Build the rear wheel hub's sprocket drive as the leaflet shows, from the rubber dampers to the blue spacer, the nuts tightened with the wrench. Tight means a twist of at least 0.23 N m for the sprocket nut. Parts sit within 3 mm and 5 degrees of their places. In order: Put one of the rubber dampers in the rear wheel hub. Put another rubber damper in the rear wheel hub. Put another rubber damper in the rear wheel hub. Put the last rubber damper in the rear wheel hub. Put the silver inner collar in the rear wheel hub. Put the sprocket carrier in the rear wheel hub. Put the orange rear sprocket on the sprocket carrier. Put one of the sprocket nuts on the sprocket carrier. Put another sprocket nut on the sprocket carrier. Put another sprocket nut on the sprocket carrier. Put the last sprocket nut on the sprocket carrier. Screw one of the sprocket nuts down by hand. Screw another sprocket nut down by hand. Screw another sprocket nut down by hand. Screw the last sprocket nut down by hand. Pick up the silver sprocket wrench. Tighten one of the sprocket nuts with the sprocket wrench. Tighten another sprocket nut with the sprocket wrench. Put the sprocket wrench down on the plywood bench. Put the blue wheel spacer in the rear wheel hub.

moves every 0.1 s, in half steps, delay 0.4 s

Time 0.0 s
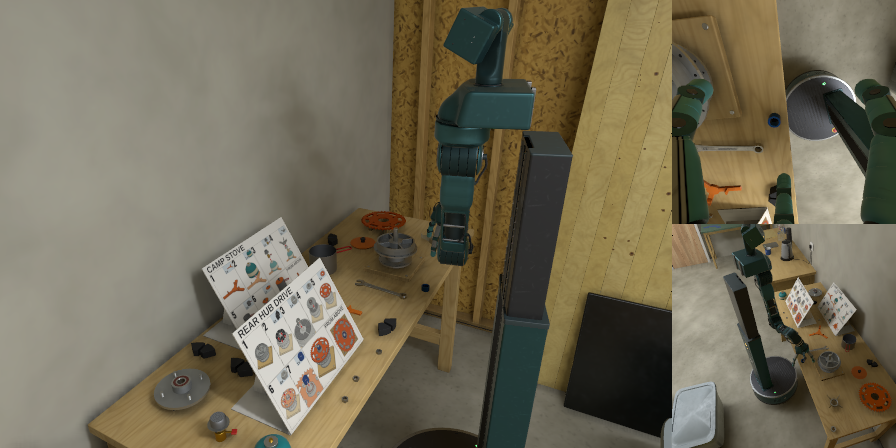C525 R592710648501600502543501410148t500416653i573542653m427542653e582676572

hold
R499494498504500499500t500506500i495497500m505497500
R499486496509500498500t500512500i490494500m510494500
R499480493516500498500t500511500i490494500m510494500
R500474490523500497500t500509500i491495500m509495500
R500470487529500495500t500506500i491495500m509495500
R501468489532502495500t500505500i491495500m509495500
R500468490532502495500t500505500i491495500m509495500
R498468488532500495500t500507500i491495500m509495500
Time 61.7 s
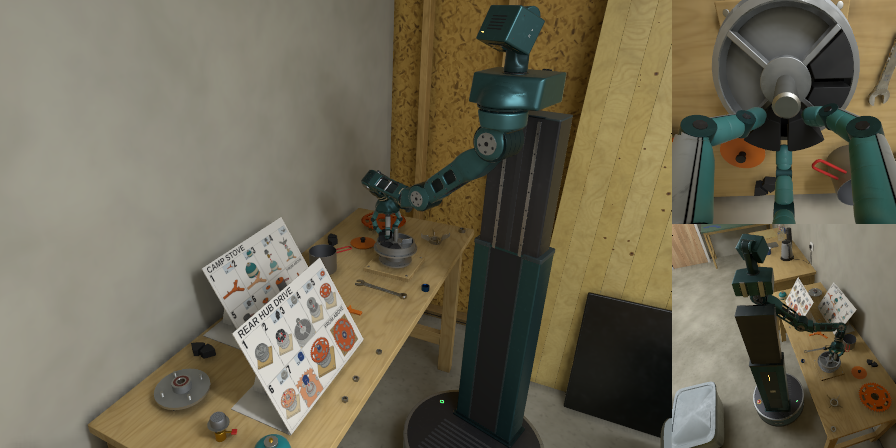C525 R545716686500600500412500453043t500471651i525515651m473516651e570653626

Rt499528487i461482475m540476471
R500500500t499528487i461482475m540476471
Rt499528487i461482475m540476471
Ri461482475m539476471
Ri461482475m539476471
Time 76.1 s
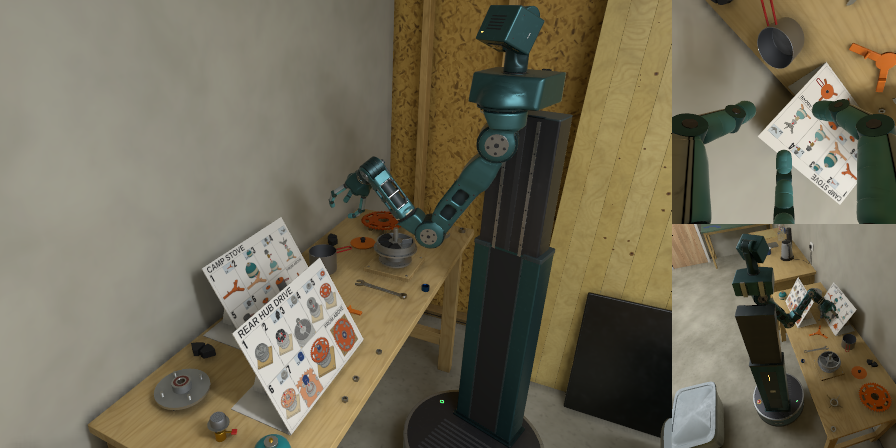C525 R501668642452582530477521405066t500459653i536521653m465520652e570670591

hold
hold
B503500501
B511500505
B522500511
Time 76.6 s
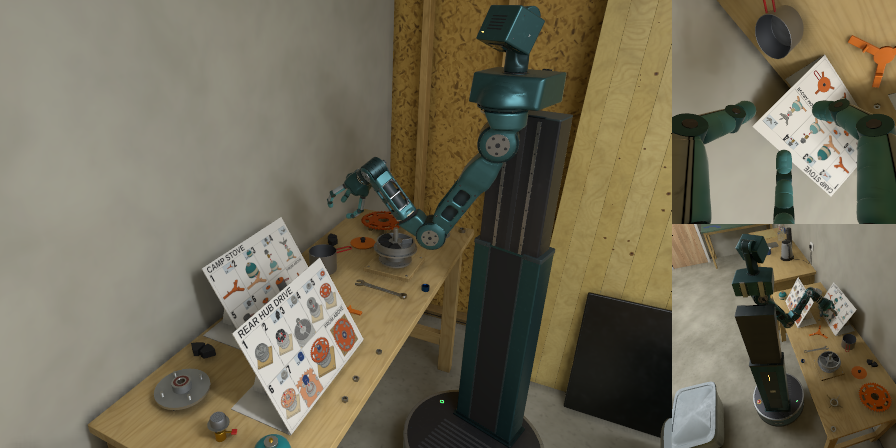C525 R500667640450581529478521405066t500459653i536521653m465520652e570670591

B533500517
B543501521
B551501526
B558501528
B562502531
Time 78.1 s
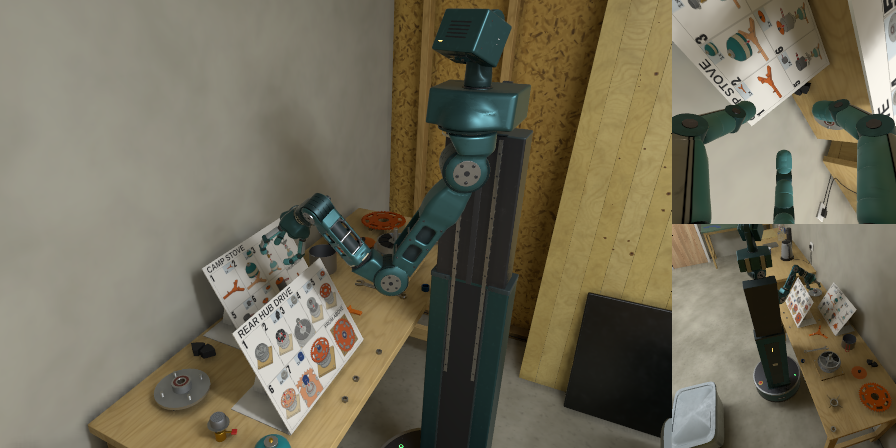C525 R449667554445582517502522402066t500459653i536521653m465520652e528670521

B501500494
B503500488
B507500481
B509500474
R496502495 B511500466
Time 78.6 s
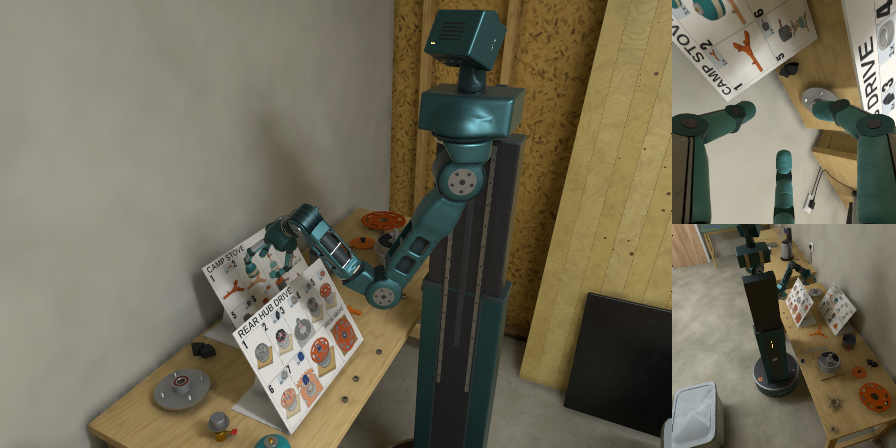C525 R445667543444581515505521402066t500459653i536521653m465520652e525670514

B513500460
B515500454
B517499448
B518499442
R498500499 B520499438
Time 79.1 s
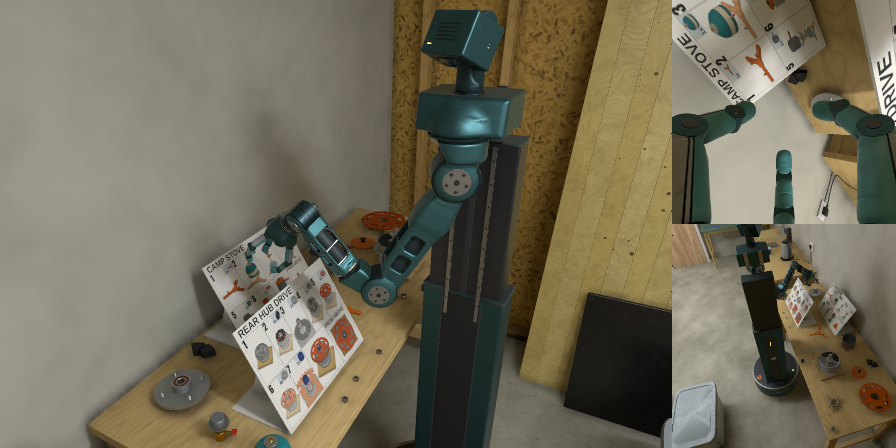C525 R444667551446581520495521402066t500459653i536521653m465520652e521670516

B522499434
R500500500 B523499429
B524498424
B526498421
R500500502 B526498420
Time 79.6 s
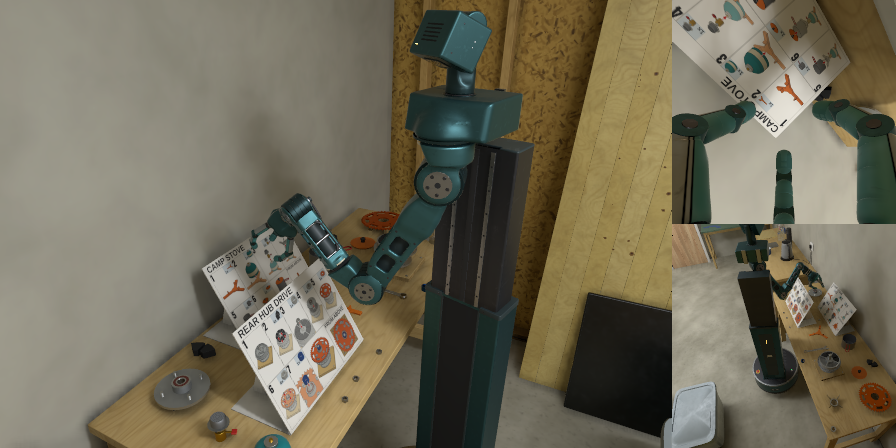C525 R447667571451581531475521406066t500459653i536521653m465520652e513670519

B527498418
B527498416
B528498415
B528498414
B528497415
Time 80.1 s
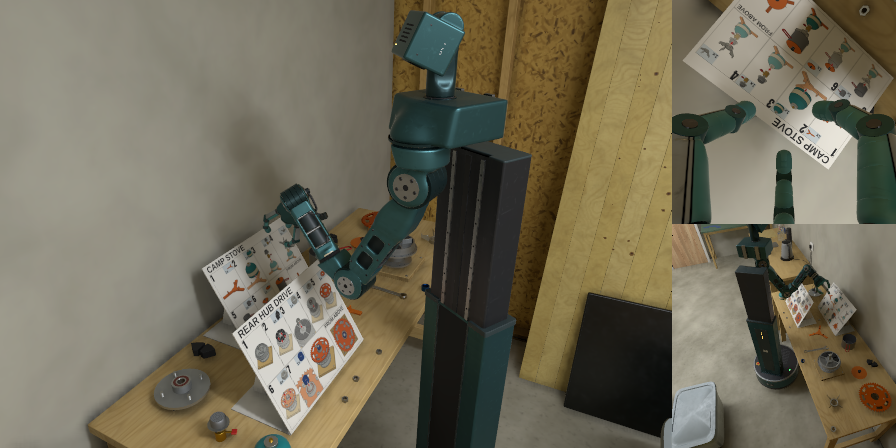C525 R456667595462581544449521417066t500459653i536521653m465520652e505670527

B527497416
B527497419
B526498422
B525498425
B524498427
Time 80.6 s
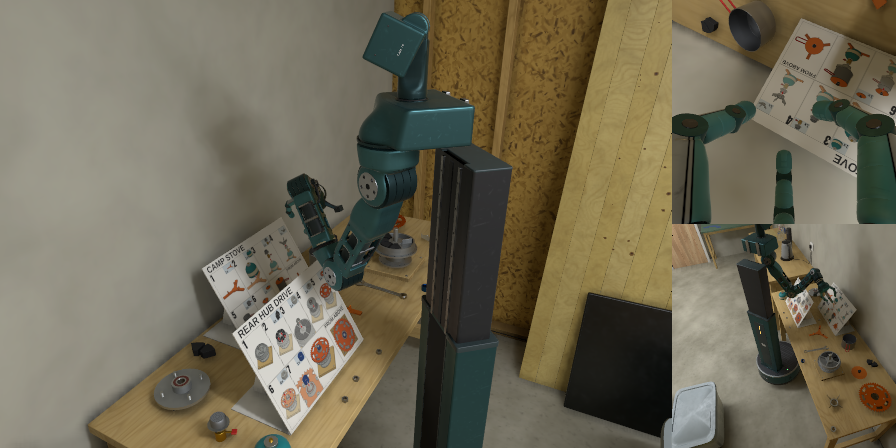C525 R474667618478581554425521437066t500459653i536521653m465520652e498670538

B523498430
B522498435
B520498440
B518498445
B517498450
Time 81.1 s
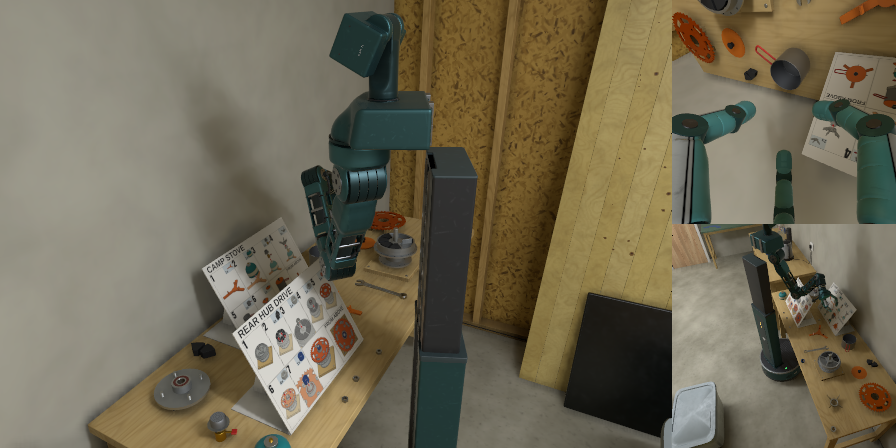C525 R495667633495581558410521462066t500459653i536521653m465520652e496670549

B515499457
R499500499 B513499462
B510499467
B508499473
B506499480
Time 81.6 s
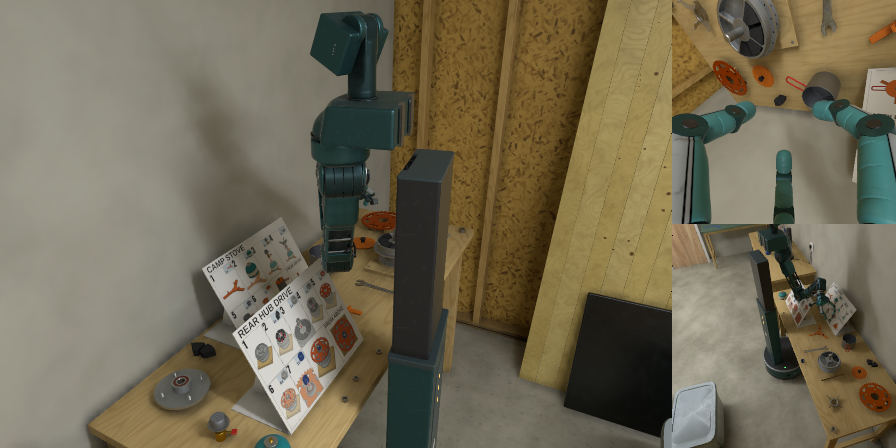C525 R514667640507581558404521482066t500459653i536521653m465520652e496670557

B504499487
R498500499 B502499493
hold
hold
R482504501499496502500 B500500500
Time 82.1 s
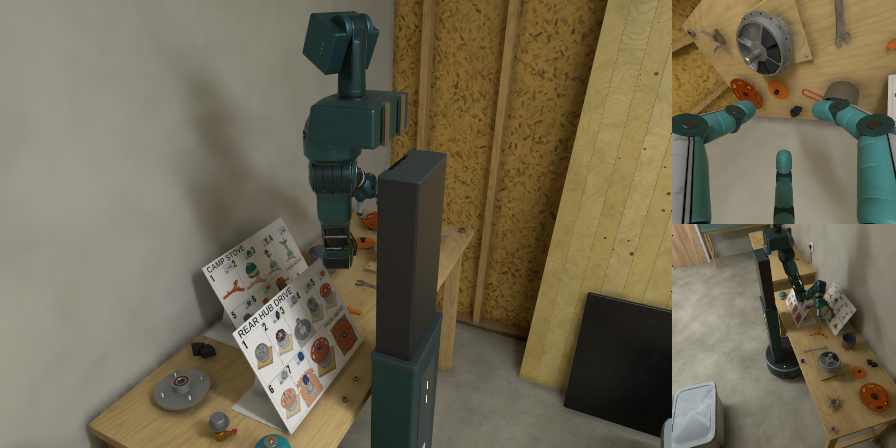C525 R523667641513581556403521492066t500459653i536521653m465520652e496670560

R460510507498492503500
R435508513495490504500
R417500516495486504500
R405486518498482503500
R405472515499482504500
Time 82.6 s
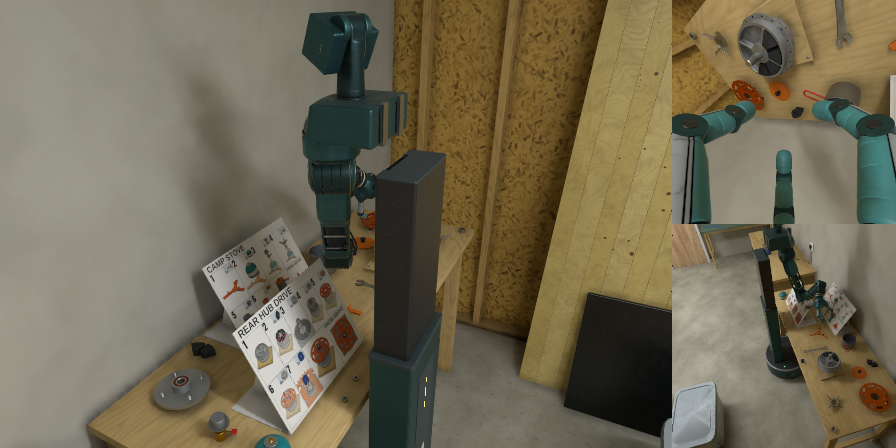C525 R520668641512582556403520491066t500459653i536521653m465520652e495670560

R406460511500482503500
R406456504502480501500
R405460492503478502500
R403466481502476501500
R404474471502476501500
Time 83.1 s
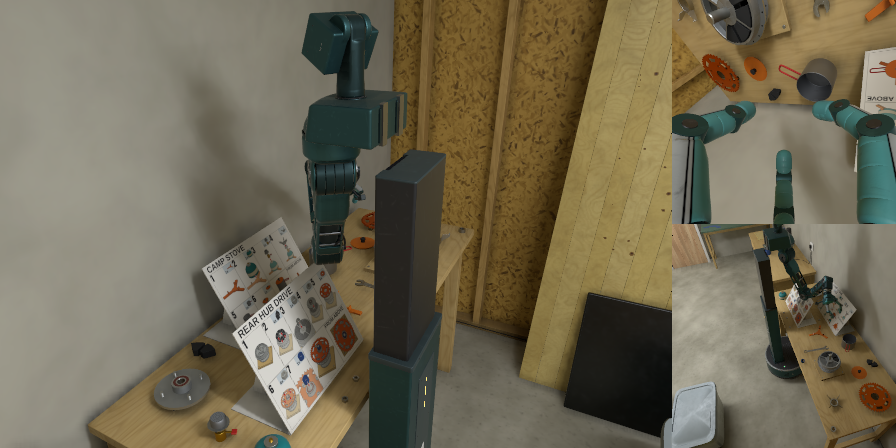C525 R496664646501584555404517477066t500459653i536521653m465520652e485666566

R404480464502474501500
R406488455500474500500
R411496449498474499500
R413500446500472500500
R413502443500472500500
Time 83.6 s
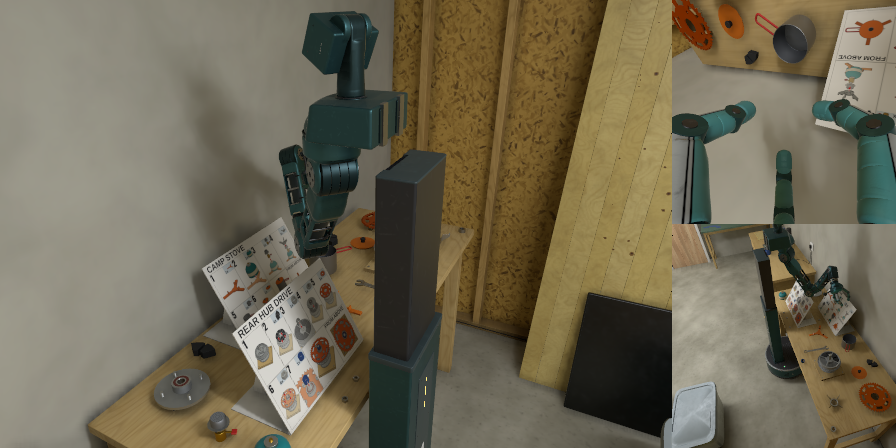C525 R469655641489582556411517457066t500459653i536521653m465520652e474664565

R415504440498472499500
R416508438497472498500
R418510437497472498500
R419512435497472498500
R422514435496474499500
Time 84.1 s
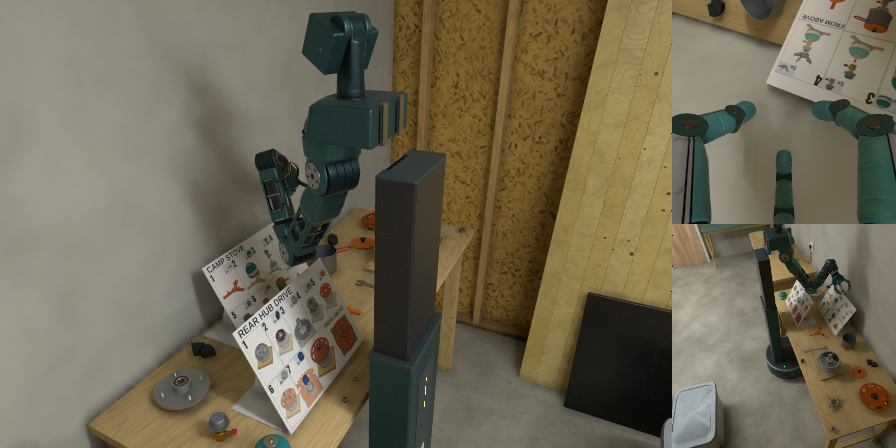C525 R444654626476583551425518436066t500459653i536521653m465520652e465666557

R423516433496474499500
R423518433495474496500
R423520433495474496500
R425522430494476498500
R428524427492476497500
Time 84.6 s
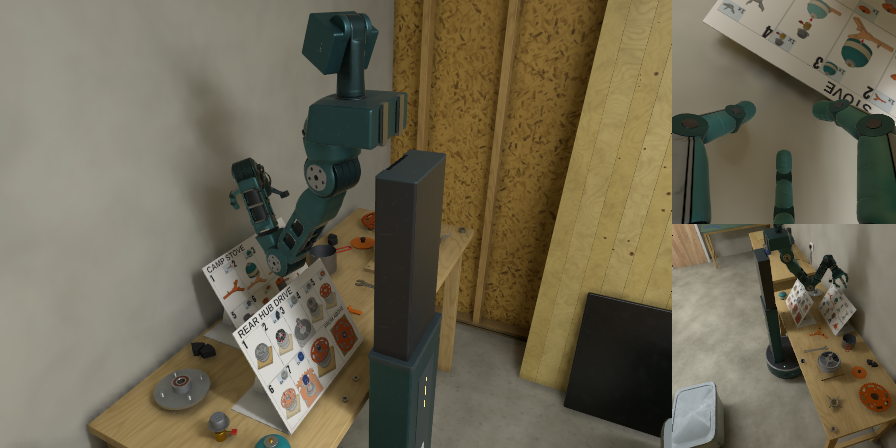C525 R422657608467585541445518419066t500459653i536521653m465520652e459667547

R432526428491478495500
R433530426492480494500
R439534425492480494500
R443540423490482493500
R451548422490486490500
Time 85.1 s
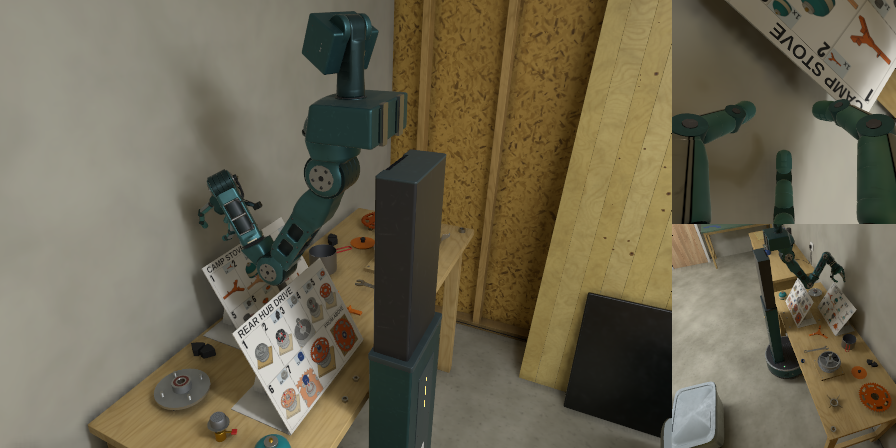C525 R401664588462588529466515407066t500459653i536521653m465520652e453667538

R456554423490488490500
R467564429490492487500
R477576434488498483500
R492586448486504482500
R503594460487508480500
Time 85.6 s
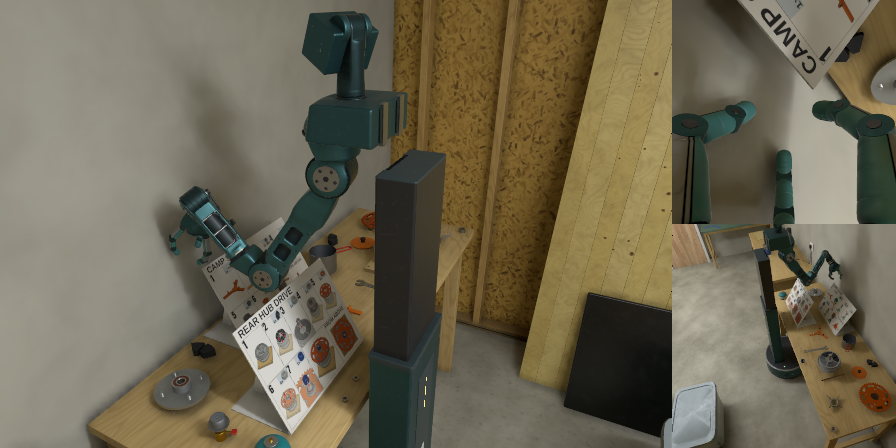C525 R385675567466593516482510402066t500459653i536521653m465520652e450667529

R512598474489514481500
R518600483489516481500
R523602493492518481500
R523600500495518484500
R519592502496514489500
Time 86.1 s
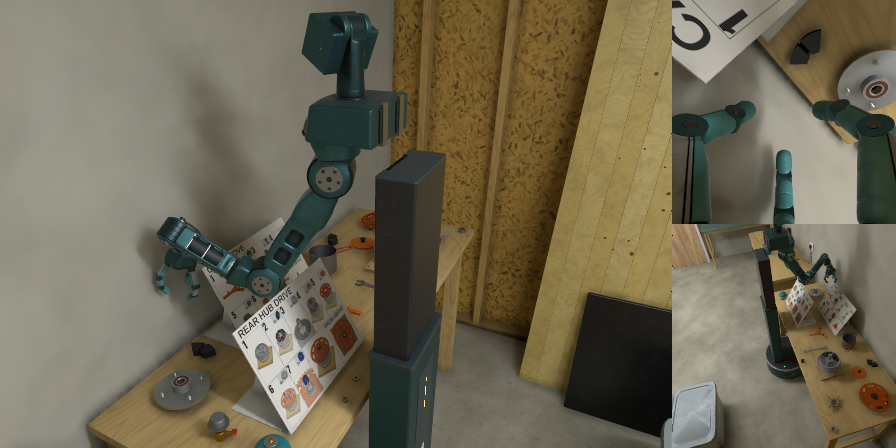C525 R383698551483598505480502402066t500459653i536521653m465520652e450667524

R516582502496510492500
R510564503498506493500
R504542501500504497500
R502520501
R500506500
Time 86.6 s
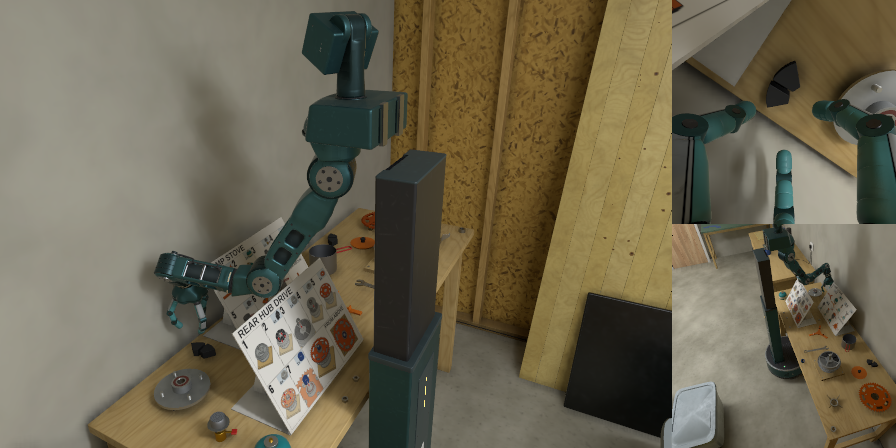C525 R389726550498600501466500406066t500459653i536521653m465520652e449667525

hold
hold
R500514500
R500528500
R499536502
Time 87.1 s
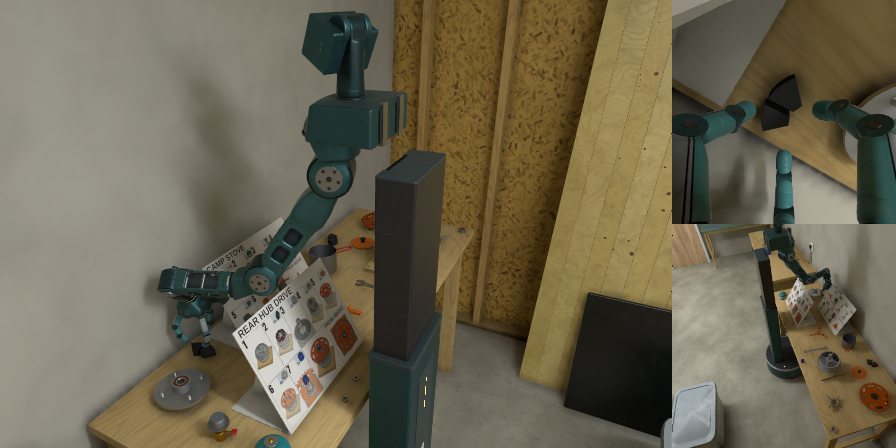C525 R390734550500600500463500407066t500459653i536521653m465520652e448666526

R499540502
R500536500
R500526500
R500512500
hold
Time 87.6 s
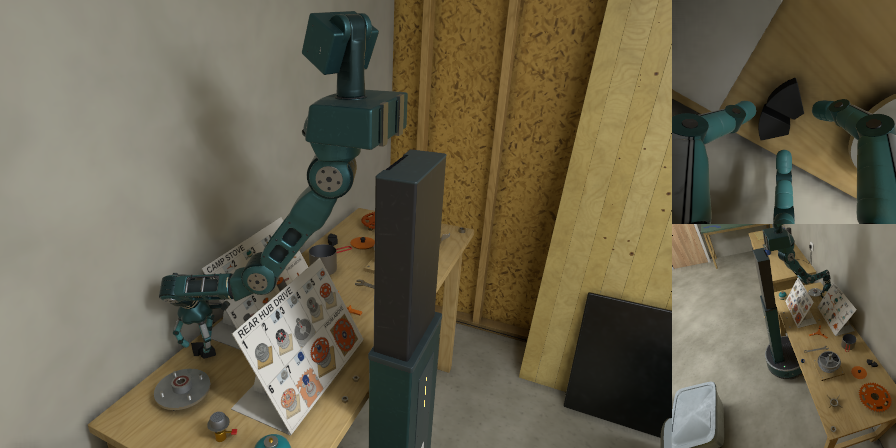C525 R390741551500600500463500407066t500459653i536521653m465520652e446665526

hold
R500500500
Rt500506500i495497500m505497500
Rt500512500i490494500m510494500
Rt500512500i490494500m510494500
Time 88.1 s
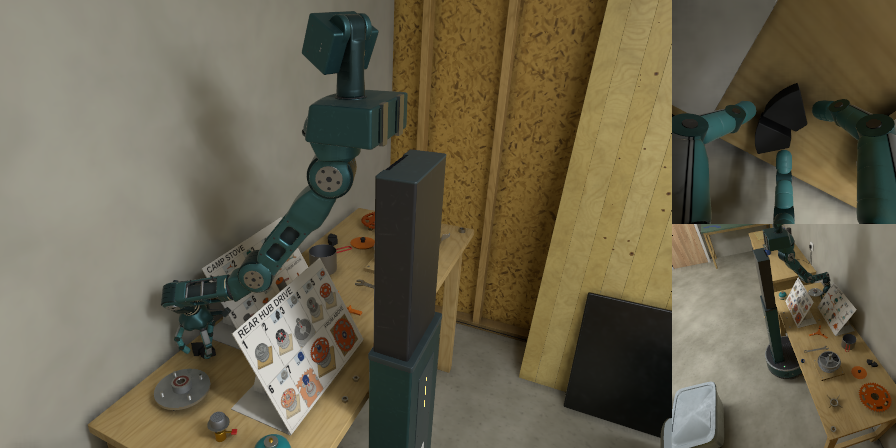C525 R390745550500600500463500407066t500459653i536521653m465520652e444664526

Rt500509497i488493496m511494497
Rt500519492i475486488m524486489
Rt500527487i467481480m533481480
hold
Rt500528486i467481479m534480479
Rt500529486i466480479m534480479
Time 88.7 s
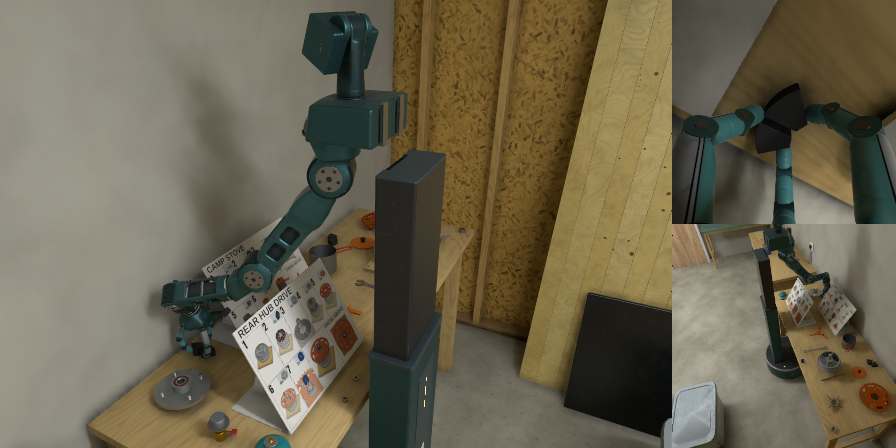C525 R390745550500600500463500407047t500468653i528516653m472516652e444664526

Ri466480478m535480478
Rt500530485i465480477m535479477
R500492500
R500478500
R500460500
R498442499499498502500
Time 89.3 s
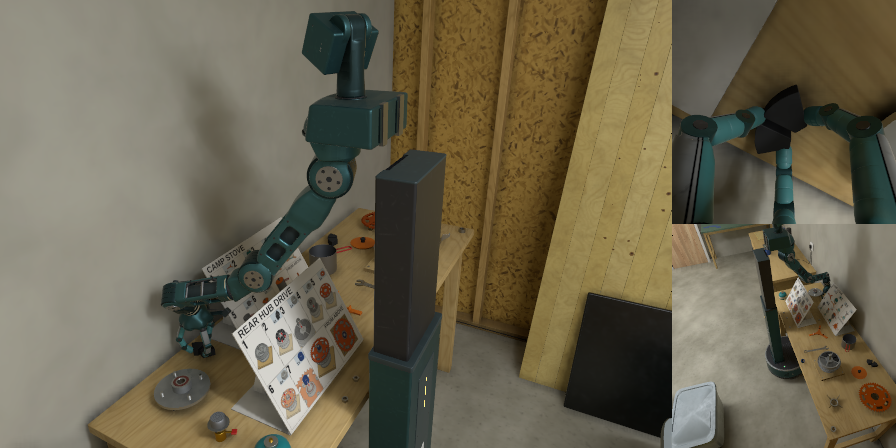C525 R390745550500600500463500407044t500470651i526515651m474515651e444664526

R495426496501496506500
R488408496504492508500m535479477
R485398493504488511500m535479477
R480396493505486514500m535479477
R479396494505484516500i465479478m535479477
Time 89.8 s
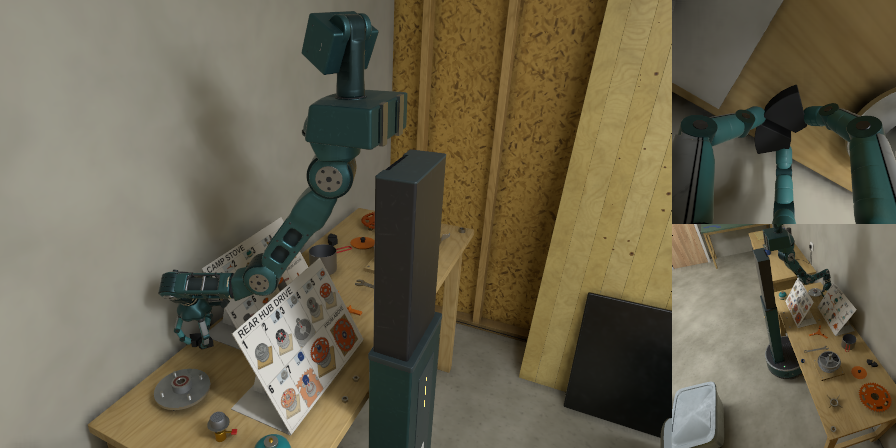C525 R389732550497600500465500406044t500470651i526515651m474515651e449667525

R480396497507484518500
R484396505508484519500
R486396512510484520500
R493398522511488521500
R502402537511492521500i465479478m535478477
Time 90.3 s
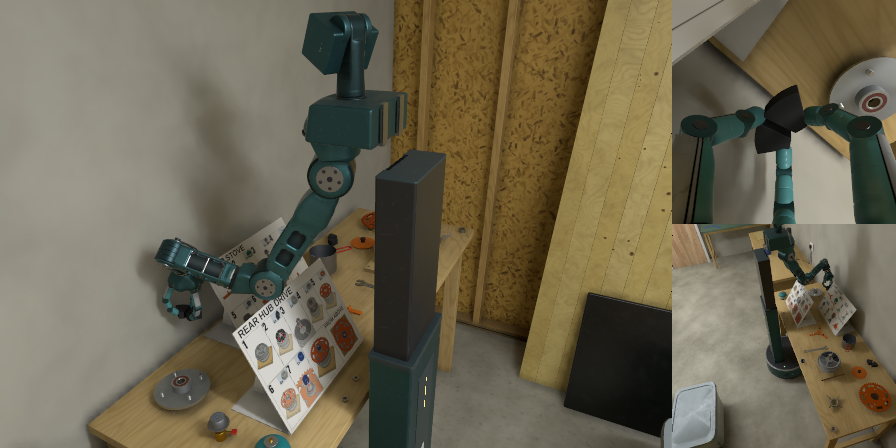C525 R383703549483598504477500403044t500470651i526515651m474515651e451668524

R515410552513496520500i465479478m535478477
R528420562515500517500i465479478m535478477
R537434569513504513500i465479478m535478477
R545442575513508510500i465479478m535478477
R551450577511510509500i465479478m535478477
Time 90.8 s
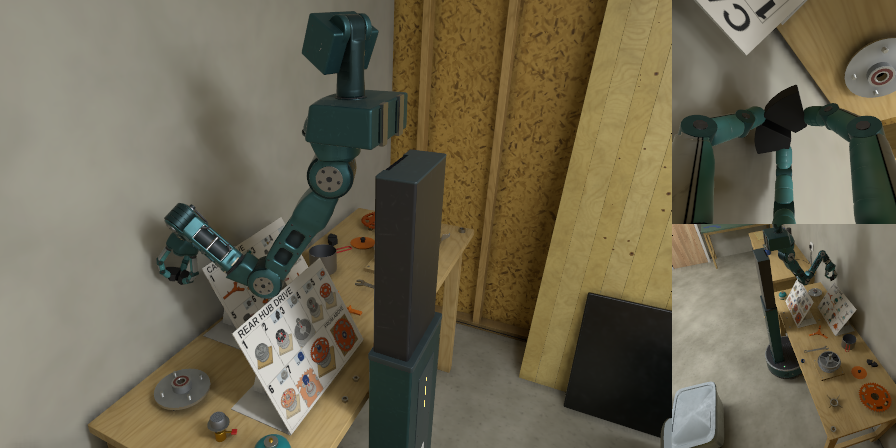C525 R383676557463592512486507401044t500470651i526515651m474515651e450668526

R556456578511512506500i465479478m535478477
R560460576512514504500i466479478m535478477
R563462576510514503500i466479478m534478477
R564466577510514500500i466479478m534478477
R564468577510516500500i466479478m535478477
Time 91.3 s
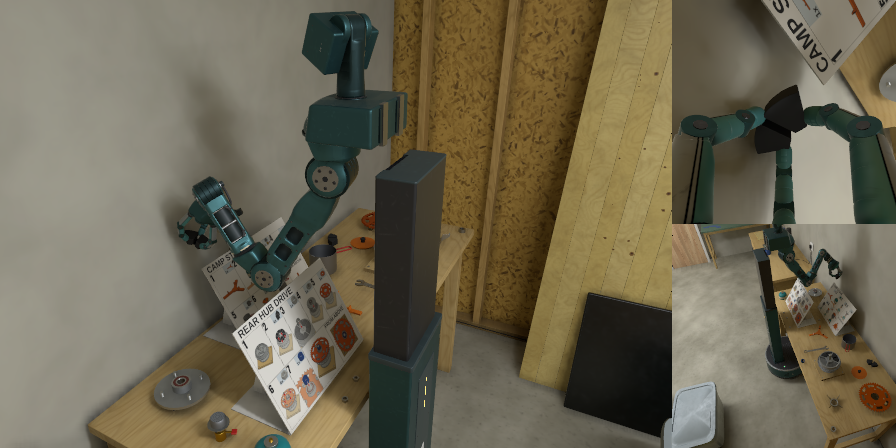C525 R395660578456586525478517404044t500470651i526515651m474515651e452667534

R564468577510516500500i465479478m535478477
R564468577510516497500i465479478m535478477
R567470577508516496500i465479478m535478477
R567470577508516496500i465479478m534478477
R568474575506514495500i466479478m534478477
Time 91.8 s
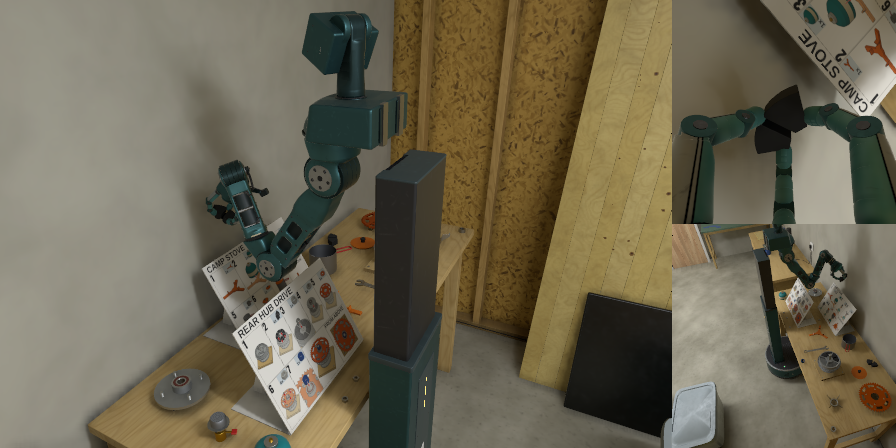C525 R413650600459583539465525410044t500470651i526515651m474515651e455666545

R571476575508514493500i466479478m534477477
R576480571506514492500i466478478m534477477
R580486567505514494500i466478478m534477477
R585498560503512492500i466478478m534477477
R588510550503512490500i466478478m534477477
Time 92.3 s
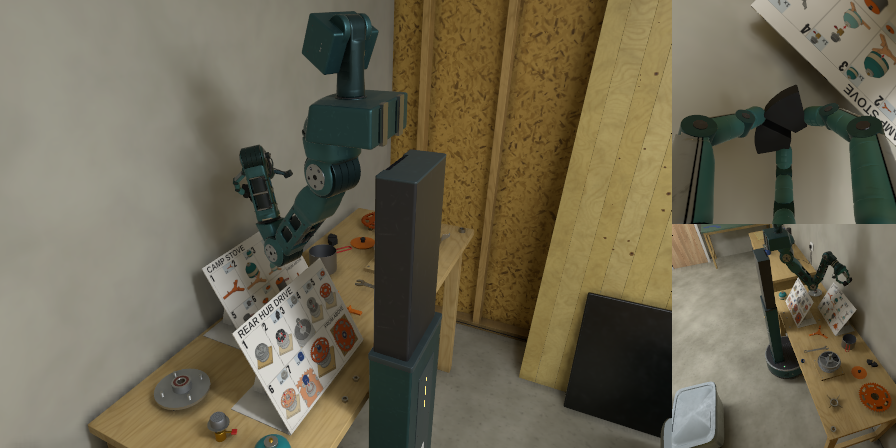C525 R432643621469581549454533417044t500470651i526515651m474515651e459662559

R590528531501510488500i466478478m534477477
R587548509500508490500i466478478m534477477
R580564488499506492500i466478478m534477477
R572572475497504490500i466478478m534477477
R567572468499504492500i466478478m534477477
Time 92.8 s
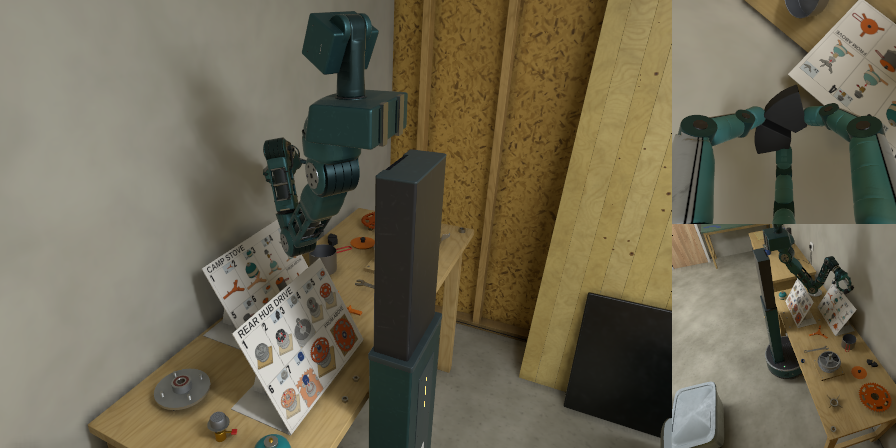C525 R456644636482583554449538423044t500470651i526515651m474515651e471663566

R569566470502504491500i466478478m534477477
R566548477505504491500i466478478m534477477
R558526487505504491500i466478478m534477477
R541512496504502495500i466478478m534477477
Ri466478478m534477477
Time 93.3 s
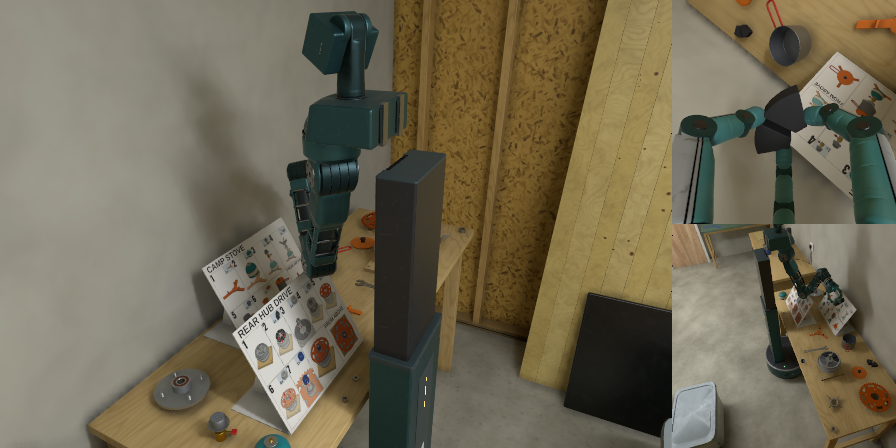C525 R477663631491584553449542425044t500470651i526515651m474515651e485675549

Ri466478478m534477477
Ri466478478m534477477
Ri466478478m534476477
R501500498i466478478m534476477 B499500502
Ri466478478m534476477 B498500506
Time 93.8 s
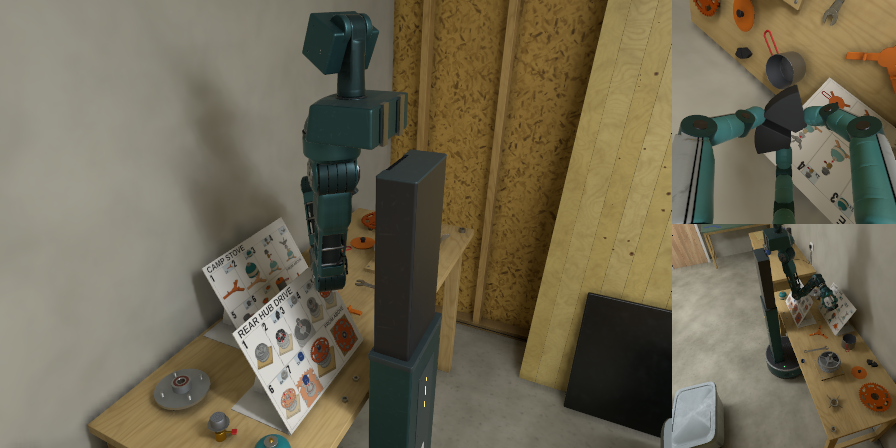C525 R486667629495583556449546427044t500470651i526515651m474515651e489677542

Ri466478478m534476477 B496500513
Ri466478478m534476476 B493500520
R498498499i466478478m534476476 B490500527
Ri466478478m534476476 B488500533
Ri466478478m534476477 B487499540
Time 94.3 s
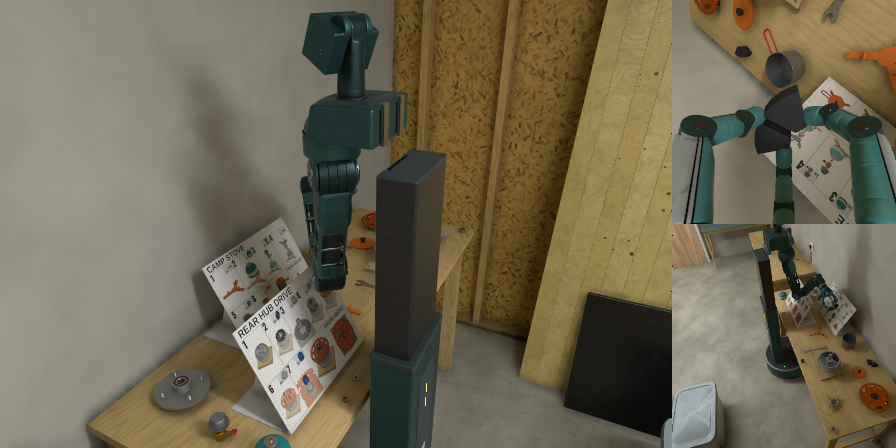C525 R484667628494583556451546426044t500470651i526515651m474515651e490677541

Ri466478478m534476477 B485499546
Ri466478478m534476476 B482499550
Ri466478478m534476476 B480499555
R502500499i466478478m534476476 B479499561
Ri466478478m534476476 B477499566
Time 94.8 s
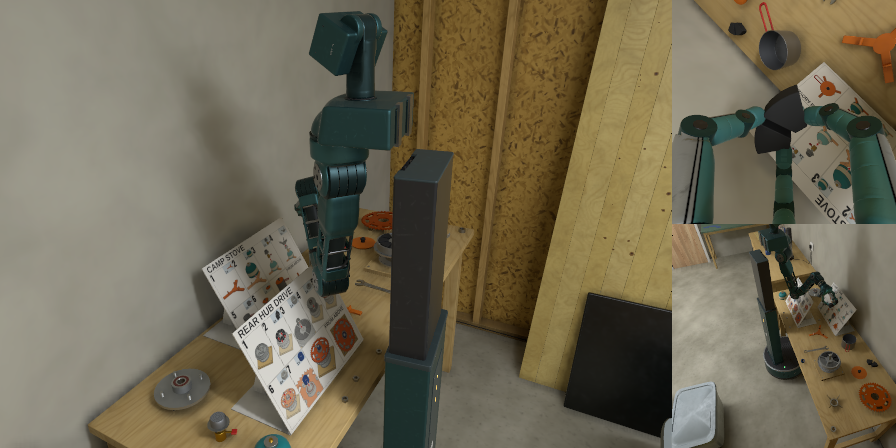C525 R474667620486583554461546420044t500470651i526515651m474515651e492677535

Ri466478478m534476476 B476498569
Ri466477479m534476477 B475498573
Ri466477479m534476477 B474498575
R500500500i467477479m534476477 B472498577
Ri467477478m533476476 B472498580
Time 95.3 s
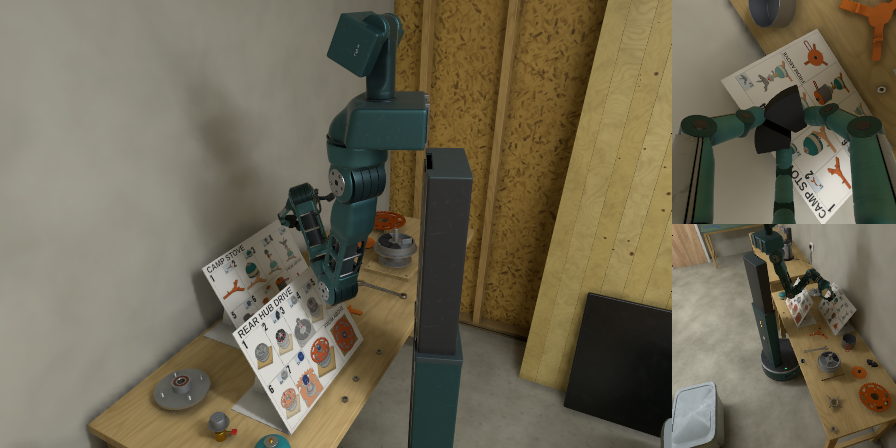C525 R460667604474583550481546413044t500470651i526515651m474515651e498677525

Ri467478479m533476477 B472498582
R500498500i467478479m533476477 B471498583
Ri467478479m533476477 B470497583
Ri467478479m533476477 B471497583
Ri467478479m533476477 B472498581
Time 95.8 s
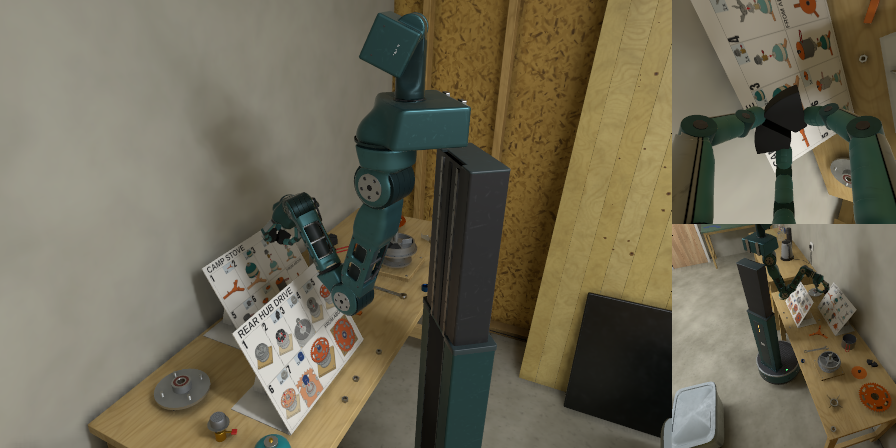C525 R449667579460583540508546412044t500470651i526515651m474515651e508677515

Ri467478479m533476477 B472498579
Ri467478479m533476477 B473498578
Ri467478479m533476477 B474498576
Ri468478479m533476477 B474498573
Ri468478479m533476477 B475498570
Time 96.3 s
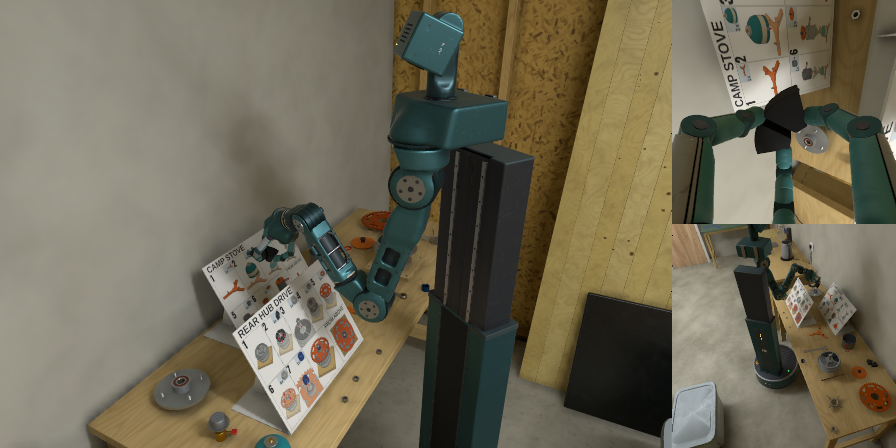C525 R446666551450583525535546419044t500470651i526515651m474515651e522677508

Ri468478479m533476477 B477498566
Ri468478479m533476477 B479498561
Ri468478479m533476477 B481498556
Ri468478479m533476477 B482498550
Ri468478479m533476477 B484498545
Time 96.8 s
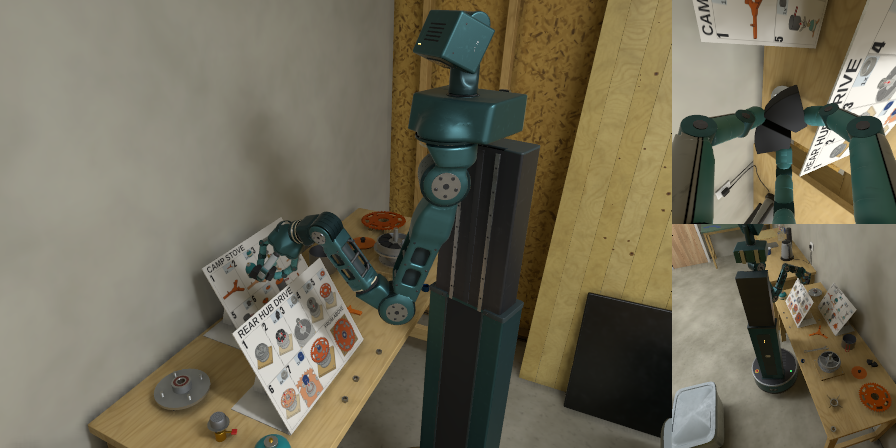C525 R451666526445583510556546431044t500470651i526515651m474515651e535677506

R499500502i468477479m533476477 B486499539
Ri468477479m533476477 B489499533
Ri468477479m533476477 B491499528
Ri468477479m533476477 B493499522
R498500499i468477479m532476477 B495499515
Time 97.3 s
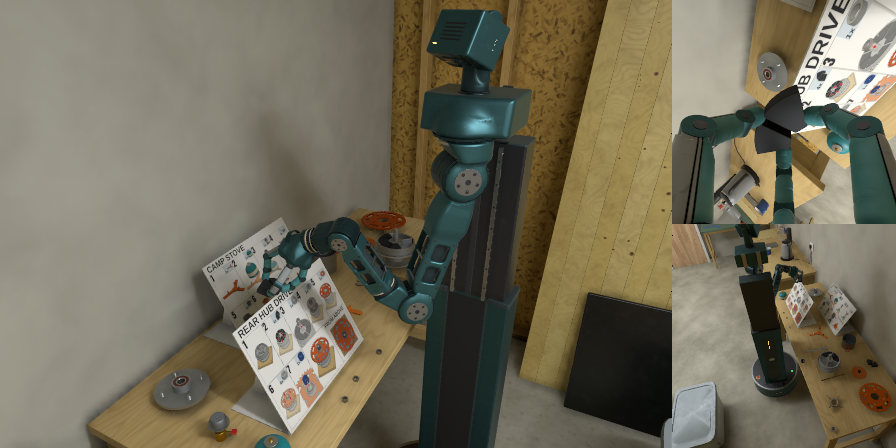C525 R457666511444583500568546443044t500470651i526515651m474515651e544677507

R499500502i468477479m532476477 B497499508
Ri468477479m532476477 B498499503
Ri468477479m532476477 B494499498
Ri468477479m532475477 B487499494
Ri468477479m532475477 B479499488
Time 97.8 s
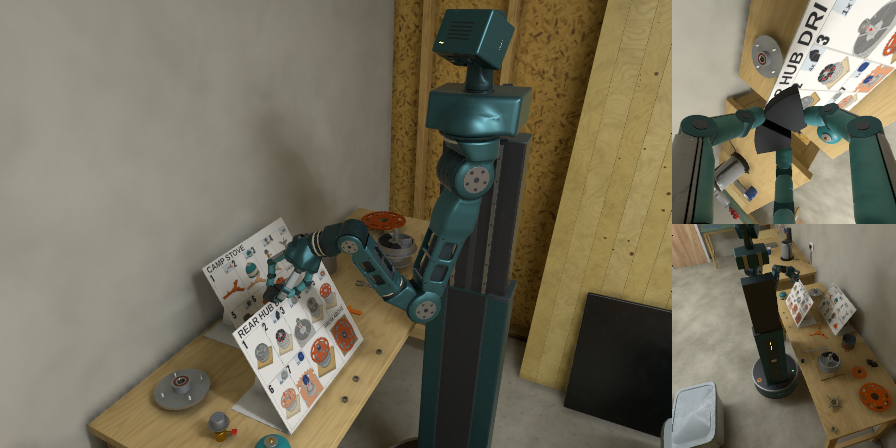C525 R460666506444583496572546448044t500470651i526515651m474515651e547677508

Ri468477479m532475477 B473500482
Ri468477479m532475477 B466500476
Ri468477479m532475477 B460501473
Ri468477479m532475477 B454501470
Ri468477479m532475477 B449502468
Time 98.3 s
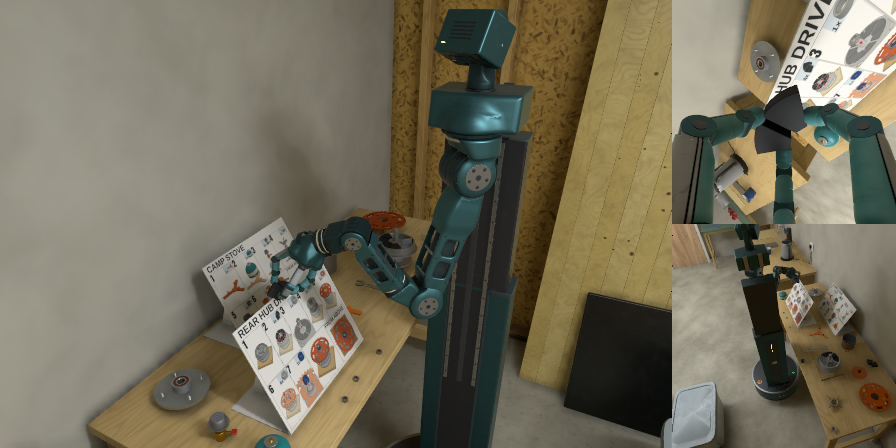C525 R464667514444583497571546447044t500470651i526515651m474515651e551677516

Ri468477479m532475477 B444502466
R504498505i468477480m532475478 B440503465
Ri468477480m532475478 B436503464
Ri468477480m532475478 B433503464
Ri468477480m532475478 B431503464
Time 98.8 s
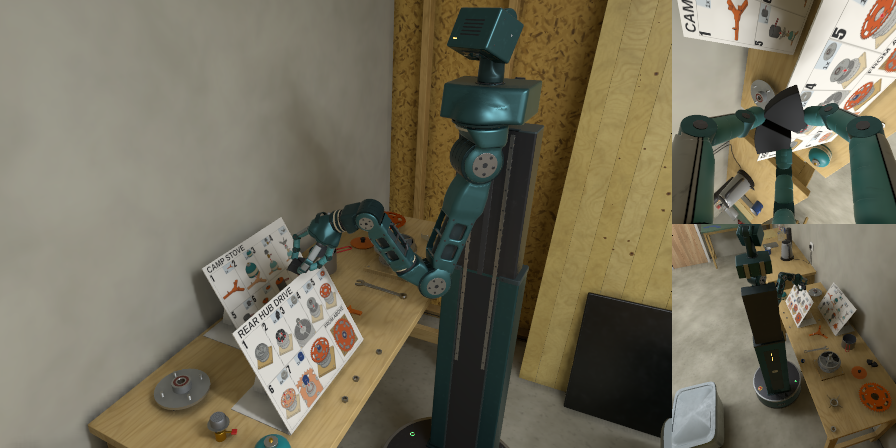C525 R476667548444583502566546441044t500470651i526515651m474515651e563677541

Ri469477480m532475478 B430504464
Ri469477480m532475478 B429504464
Ri469477480m532475478 B428504466
Ri469477480m532475477 B428503468
Ri469477480m532475477 B430503469
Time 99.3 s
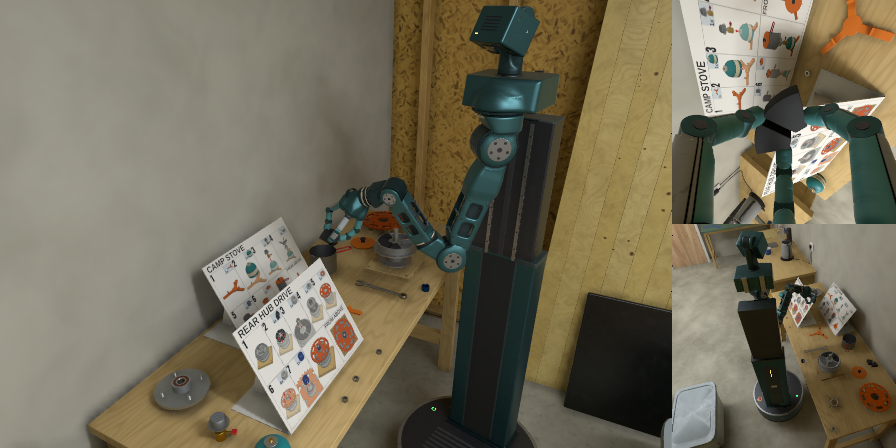C525 R499667593445583509558546433044t500470651i526515651m474515651e584677575

Ri469477480m532475478 B432503468
Ri469477480m532475478 B435503470
Ri469477480m532475478 B438503473
Ri469477480m532475477 B442503475
Ri469477480m532475477 B447502477
